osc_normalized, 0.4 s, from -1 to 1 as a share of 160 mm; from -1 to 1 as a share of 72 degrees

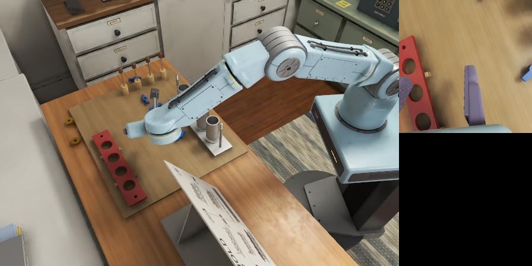R 758 30 968, 29 -65 -71, -95 -30 -11, 69. Camera 640 693 1703, -4 -64 -76, -100 7 -2

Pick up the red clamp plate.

[0.329, 0.392, -0.191, 0.014, -0.035, 0.105, -0.91]
